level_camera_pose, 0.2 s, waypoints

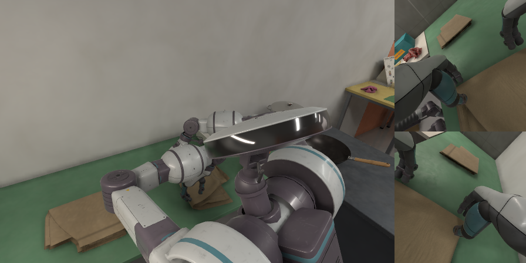R -81 902 1076, 11 99 5, -90 12 -41, 40, tips 22 28 153, 30 88 155, 6 89 154. L 9 901 888, 12 99 4, 91 -12 40, 40, tips 22 -28 153, 30 -88 155, 6 -89 154. Base. Camera 962, 1 53 85, 100 -3 0
R480726519511599505410512459040t500500500i500500500m500500500 L502725472512599504591488540040t500500500i500500500m500500500 B500500500

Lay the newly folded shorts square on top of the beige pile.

Rt500501500 L502726472512599504591488540040t500499500
